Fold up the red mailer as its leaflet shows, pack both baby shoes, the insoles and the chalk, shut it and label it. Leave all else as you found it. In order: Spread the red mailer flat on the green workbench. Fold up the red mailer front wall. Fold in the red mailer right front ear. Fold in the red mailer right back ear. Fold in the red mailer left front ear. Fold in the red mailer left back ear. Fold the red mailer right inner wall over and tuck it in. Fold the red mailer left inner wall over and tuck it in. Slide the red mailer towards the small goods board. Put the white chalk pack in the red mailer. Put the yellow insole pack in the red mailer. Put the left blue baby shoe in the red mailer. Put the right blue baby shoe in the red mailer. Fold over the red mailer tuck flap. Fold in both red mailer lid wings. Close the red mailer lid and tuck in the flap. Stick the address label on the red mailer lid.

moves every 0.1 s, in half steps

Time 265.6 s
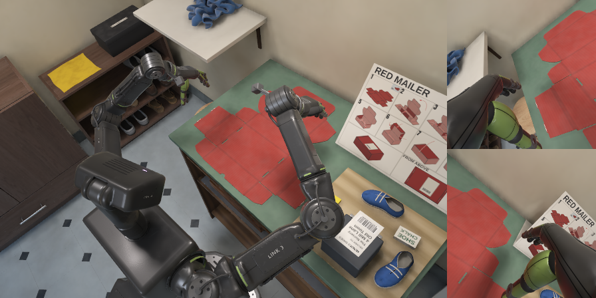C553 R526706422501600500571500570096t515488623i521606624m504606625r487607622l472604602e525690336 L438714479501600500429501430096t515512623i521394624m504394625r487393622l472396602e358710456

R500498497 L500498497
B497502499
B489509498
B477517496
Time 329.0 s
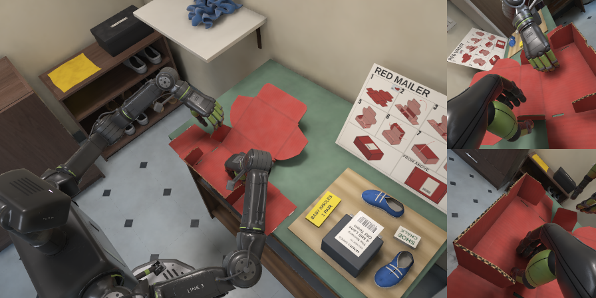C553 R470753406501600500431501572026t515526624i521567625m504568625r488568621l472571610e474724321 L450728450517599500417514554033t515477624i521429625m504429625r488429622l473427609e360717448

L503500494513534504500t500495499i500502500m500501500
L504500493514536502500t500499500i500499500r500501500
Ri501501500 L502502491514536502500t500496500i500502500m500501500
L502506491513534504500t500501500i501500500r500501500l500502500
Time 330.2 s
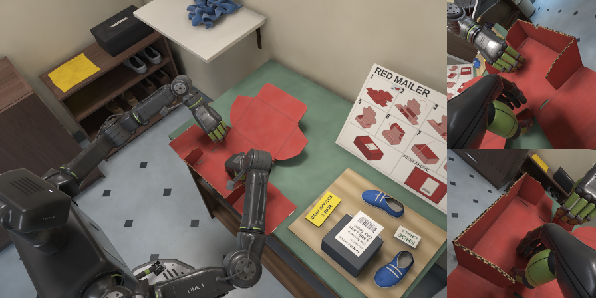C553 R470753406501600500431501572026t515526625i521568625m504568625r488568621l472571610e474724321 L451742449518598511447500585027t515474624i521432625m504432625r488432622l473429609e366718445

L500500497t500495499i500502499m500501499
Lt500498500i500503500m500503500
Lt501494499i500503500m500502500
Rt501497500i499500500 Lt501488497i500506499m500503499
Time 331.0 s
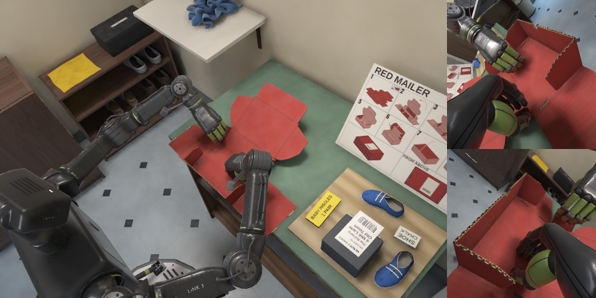C553 R470753406501600500431500572026t515526624i521567625m504568625r488568621l472571610e474724321 L451742448518598511447500585008t516461622i521440624m504437624r488436622l472435610e366718445

Lt501488496i500506498
Rt502498501 Lt501492497i500505499m500504499r500503500l500503500
Ri500501500 Lt500501501i500502500m500501500r500506500l500505500
Lt500500501i500503500
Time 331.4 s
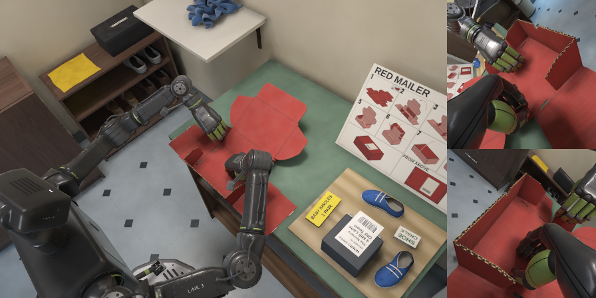C553 R470753406501600500431500572026t515526624i521567625m504568625r488568621l472571610e474724321 L451742448518598511447500585001t517457621i521441624m504441623r488439622l472437610e366718445

Rt502498502 Lt500495498i500506498m500501500
L500498500t500492497
Ri501500501 Lt501490496i499507498m500503499r500502500l500502500
hold
Ri500499500 Lm500502500l500502500
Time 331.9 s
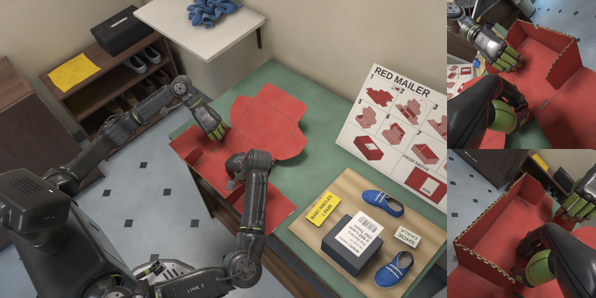C553 R470753406501600500431501572026t515527625i521568626m504568625r488568621l472571610e474724321 L451742449518598511447500585000t517456621i521442624m504443623r488443622l472441610e366718445

Li500508498m500502500
Li500509497r500501500l500501500
Lt500490496l500501500
Rt502496500 L500500497m500502500r500502500l500502500
L492506485501498499500
L485514472504496496500i500509497
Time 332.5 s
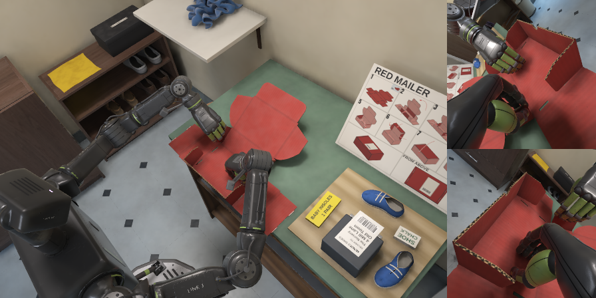C553 R470753406501600500431501572026t515527624i521567625m504568625r488568621l472571610e474724321 L450742447518598512446500584000t516456621i521442624m504444624r488446622l472444610e365719445

Rt501496501 L484520467505492491500t501489496m500502499
L487524464507488490500i500510497
L493526464507482490500
L497526465507478493500
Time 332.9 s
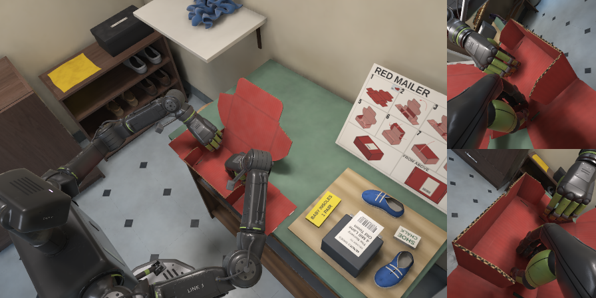C553 R470753406501600500431501572026t515526624i521566625m504568625r488568621l472571610e474724321 L448747441524595519438500579000t516456622i521442625m504445624r488446622l472444609e356727448

Ri500502501 L500526470505480494500i499511496m500502500r500501500l500501500
Rt501497501 L502528480501488496500
L502528489
L503524494
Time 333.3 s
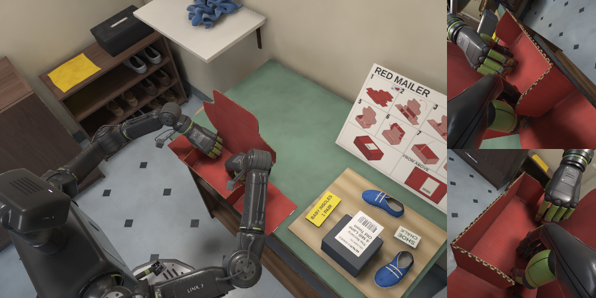C553 R470753406501600500431501572026t515526624i521566625m504568625r488568621l472571610e474724321 L448752437525594524430501572000t516457622i521442625m504446624r488447622l472445609e352731448

L501522496500500503500
Rt501498501i501503500 L501522496
hold
hold
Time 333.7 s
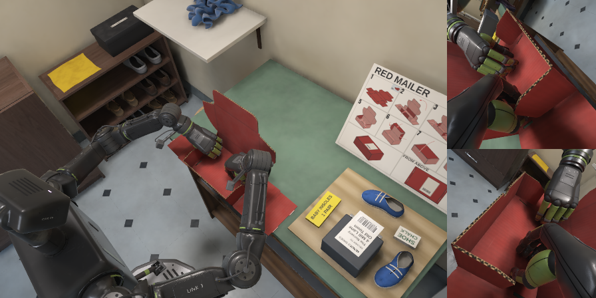C553 R470753406501600500431501572026t515526624i521568625m504568625r488568621l472571610e474724321 L448752437526594524430501571000t516458622i521443625m504446624r488447622l472445609e352732447

R501474496t501495501i500505500m500502500r500502500l500502500 Lt502478489i499514494m500503498
R501428496t501492500i500507500m500504500r500505500l500504500 Lt503474486i499516493m500505497
R501392499t500495500i500504500m500504500 Lt503473486i500516493
R502396491503504503500t499498499m500504500r500505500l500504500
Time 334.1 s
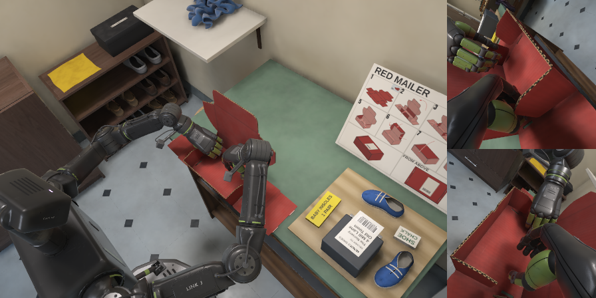C553 R470738406501600500431500572038t516520625i522574625m504571625r488572621l472574610e475718322 L449752437526594524430501571000t517457622i521443625m504448623r488447622l472445609e352732447

R514424464507514504500m500503500 Li500517493
R527458432512526505500t499499500i499501500m500503500r500503500l500503500e527504414
R535482418515530508500t500499500e525522390
R536496416516532509500t500498500i500502500m500502500r500502500l500502500e516528385
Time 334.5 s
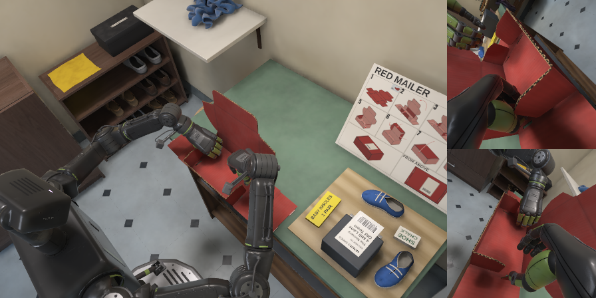C553 R476729392497599510446490584041t515519625i521574625m504575625r488576621l472577610e479717307 L448752437526594524430501571000t516457622i520443625m503448623r488447622l472445609e352732448

R536504416515532511500i500502500e506526381
R535504418515532511500t500498500i500502500m500502500r500502500l500502500
R530506422516532509500i500502500
R526512427516532506500t500498500m500502500
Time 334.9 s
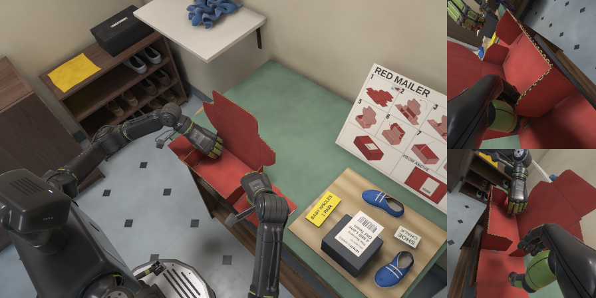C553 R483731375494597523470476592045t515517624i521577625m504577625r488578621l472579610e478722281 L448752437526594524430501572000t516457622i519443625m504448623r488447622l472445609e352732447

R521518435517532505500
R516524444520532505500
R509532451520530505500
R504538457520530502500
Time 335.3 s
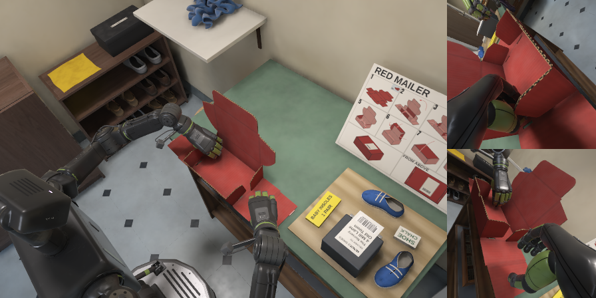C553 R486737364499592538494462592046t515516624i521577625m504578625r488578621l472580610e470723257 L448752437526594524430501572000t516457622i519443625m504448623r488447622l472445609e352732447

R501542463521530500500
R500546467521526500500
R502554480521514500500 L500522497504500498500
R504562496521504500500 L498522496508500494500
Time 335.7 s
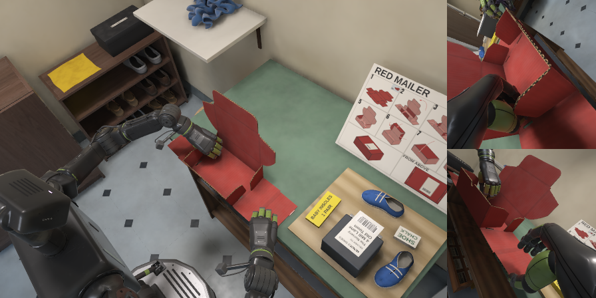C553 R487748358505585553507447585046t515516624i521577625m504578625r488578621l472580610e461716241 L448752437527593525430501571000t516456622i519443625m503448623r488447622l472445609e351732448

R512558508520498499500 L498522496511502491500
R516544518518494498500 L498524496512502490500
R520520526517490499500e504570528 L496526496512500490500
R521498530515486498500 L494528497514498488500
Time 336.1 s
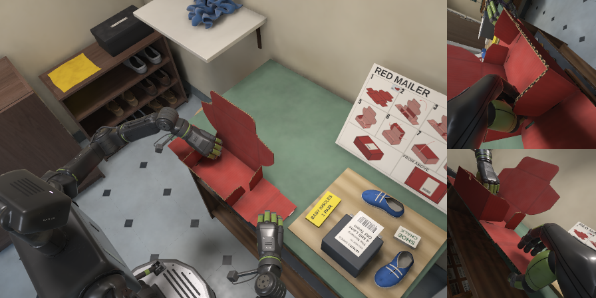C553 R490755362502577564503436577047t515516624i521577625m504578625r488578621l472580610e461727244 L449751436533589531431500572000t517455621i519442625m503447623r488447622l472445609e349733448

R512464522510478498500 L494530497512498487500
R501440511503470500500 L493534496513500485500
R494428513496468499500t500501500 L493536496515500487500
R487430520491468498500 L494540497515500487500
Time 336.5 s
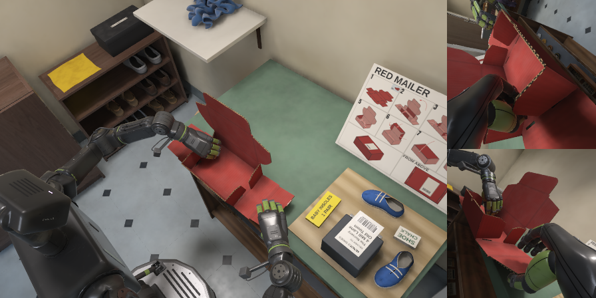C553 R490743366488576564486435575048t515515624i521577625m504578625r488578621l472580610e465732252 L449749436539584537431500572000t517456621i519442625m503448623r488447622l472445609e346734448

R484430526490468496500t499502500 L496542499
R480434531489468498500
R473442535489470498500e537484569 L497538500e480516498
R466448540491470498500t500503500i500499500m500499500r500497500l500497500e531482569 L497530500505498494500
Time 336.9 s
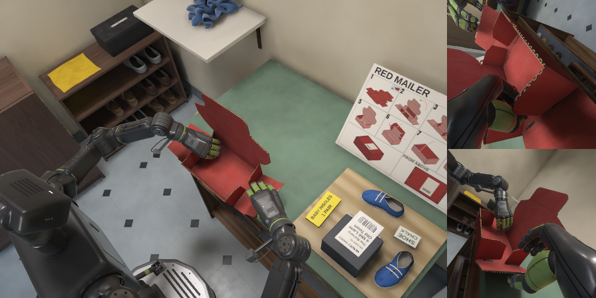C553 R485731371477581555468441574048t514515625i521577625m504578625r488578621l472580610e473730266 L449749436540583538431500572000t517456621i519442625m503448623r488447622l472445609e345733449

R461454543496472496500t500502500i500499500r500500501l500500499 L497522500
R457460547497474494500t501503500r500496500l500496500 L497516500
R454470550500476497500t501506499i500498499m500499499r500496500l500496500 L497516500
R454478550506478500500t500502500i500499500m500499500r500497500l500498500 L497516500
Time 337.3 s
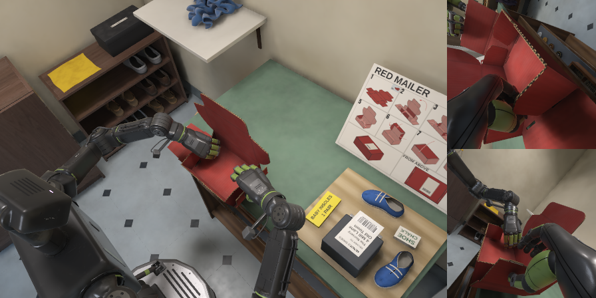C553 R476723381469583547452444567045t515516624i521576625m504577625r488574622l472576609e477728282 L448749436541582539431500572000t517455621i519442625m503448623r488447622l472445609e345733449

R456490552514480502500t500505499i500498500m500498500r500497500l500497500
R457500550522482506500t500506499i500497500 L497518500
R468512538522486509500 L497524500
R481520526520492508500t500506500i500497500m500498500r500497500l500498500 L497532500
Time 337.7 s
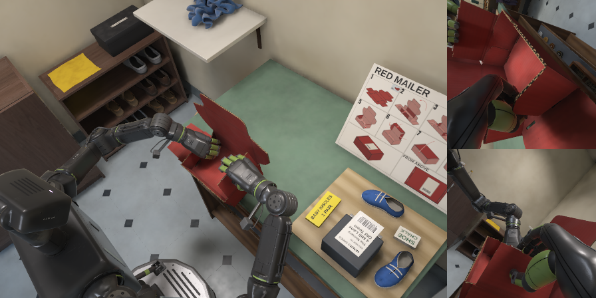C553 R467723392458574553446433551036t516523623i521573625m504575625r488571622l472573609e476733293 L448749436542582539431501572000t517455621i519442625m503448623r488447622l472445609e344733449

R492522517511498499500t500504500i500497500m500497500r500497500l500497500e495516506 L497540500
R496522513498500490500t500504500i500497500r500499500l500498500 L497546500
R498526514484502482500t499505499i500495499m500497499r500497499l500497500 L496548499510500492500
R501530514476504476500t499505499i500493499m500496499 L496548499513500485500
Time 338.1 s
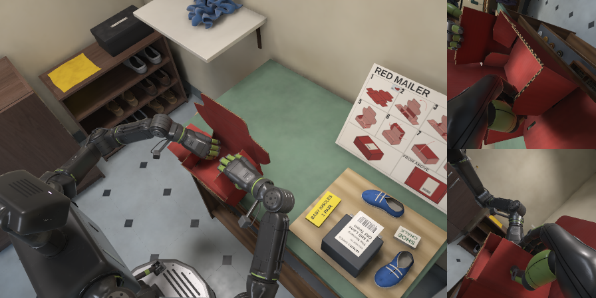C553 R466725393465579550440440553030t517528622i521575625m504573625r487575623l473571609e477733295 L449749436543581540431500573000t517455621i519441626m503447623r488447622l472445609e344734449

R505532513473506473500t499505500i500491499r500496499 L494550497516498482500
R505532510472506474500t500504500l500499500 L496544502517498478500
R510532504471506476500t500505500i500490499m500497500r500496499l500499500 L496546502509500478500
R513532501471508476500t500506499i499490498m500496499l500499500 L497542506499504480500
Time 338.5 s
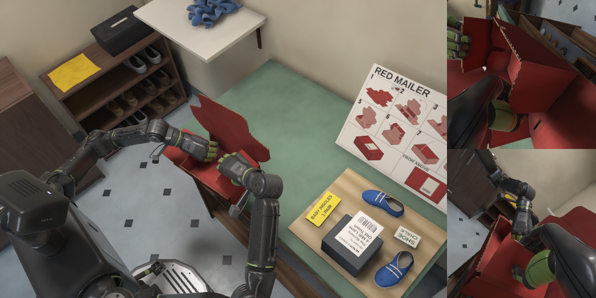C553 R467727393485593535432465564026t516531622i522573626m504570625r487576623l473573609e479724298 L448749436550576542432504573000t522453620i519436626m504448622r488447622l472445609e341736449

R516530501471508476500t500507499i499489498 L497544506495506479500
R511528499472506477500 L502538507495504476500
R513524498479506481500t501504500i500493499m500499500r501497499l499501500 L502540507493506478500
R515520495485504487500t501496501i500501500m500504501r501500499l499504500 L502542507492506476500
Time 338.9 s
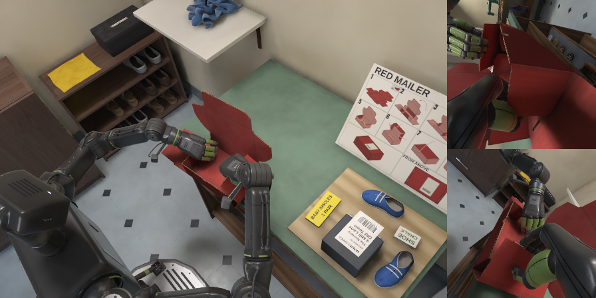C553 R470731392502598519431488571024t515529623i521569625m504568624r487574622l473572609e480717301 L447750436556575536435513575000t522453620i519436626m503447623r488447622l472445609e336738448

R517518494494502495500t500490501i500505500m500507501r500501500l499505500
R517516494501500501500t500489501i500507500r500502500l500505500
R517514491507500507500t500487501i500507500m500506500r500504500l500505500
R517514491513500509500t500489500i500505500m500505500r500504500l500505500 L506522505504500493500t498480489m501508496r500501500l501503499
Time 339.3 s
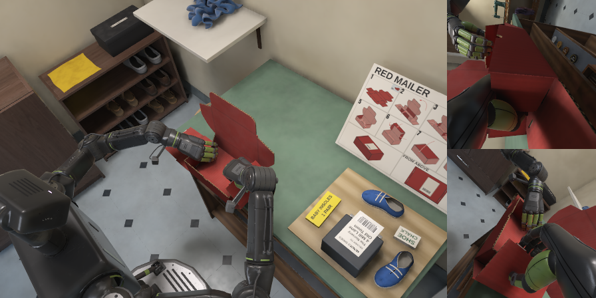C553 R473734390502598521431487571045t515516624i521576625m504576625r488577622l473579609e480719299 L447752436560573533437518575000t522451620i519440626m503445624r488447622l472445610e333740448

R513518495519496518500t500490500i500505500m500505500r500505500l500505500e497526473 L504522504507500495500
R508522500522494523500i500503500r500503500l500502500 L504522504507500495500
R503524508521496519500i500501500 L506522505504500496500
R499524516515498513500t499506500i500497500m500498500r500498500l500497500
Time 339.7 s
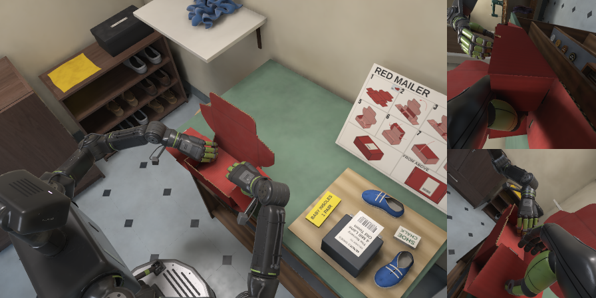C553 R474736390489593535431468565062t517503624i521580625m504580625r488580622l473582609e479725294 L447752436559573535436516575000t522451620i519440626m503445624r488447622l472447609e334740448

R494526522504500504500t499508500r500497500
R488532527493502496500t498516500i500497500m500497500r500496500l500497500
R487536529484502488500t498514501i500497500r500498500
R488540527478502483500t498526499i500493499m500497499r500497500l500497500
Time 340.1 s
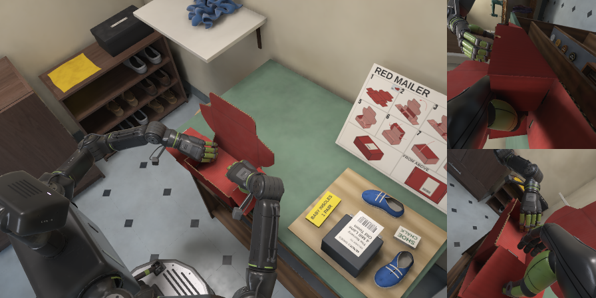C553 R473738392498597525431480570063t519498624i521575625m504577625r488577622l473579609e479723297 L447752436559572535436516575000t522451620i519440626m503445624r488448622l472447609e334740448

R488544525479504481500t499538496i499488498m500495498
R492544520481504482500t499542496i499489498m500494499r500497500l500498500
R495546517484502488500t499542495i500492498m500496499l500499500
R498546517491500495500t499540495i500495499m500496500r500497500l500497500
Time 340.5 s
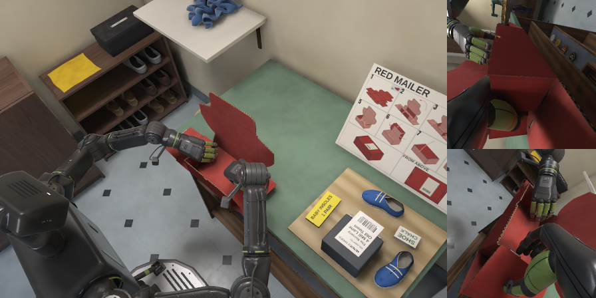C553 R474742393515599508433504574050t518502624i520563623m504571624r488573622l473576609e480718303 L447752436559572535436516575000t522451620i519440626m503445624r488448622l472447609e334740448

R499546516497498500500r500497500l500496500
R498546514t498531497i500502501m500500501
R496538513506496505500t499523499i500507502m500503501
R498538509t501516500i500509502m500504501
